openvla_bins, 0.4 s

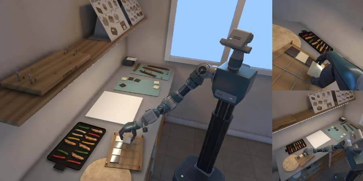R -58 311 1247, -21 86 46, -97 -23 0, 47, tips 15 16 125, 24 78 126, 6 78 125, -10 42 56, -22 42 51. Base. Camera 1009, 3 -84 -53

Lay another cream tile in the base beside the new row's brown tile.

125 146 123 129 125 128 86 128 128 128 128 128 128 128 128 128 128 128 128 128 128 128 128 128 128
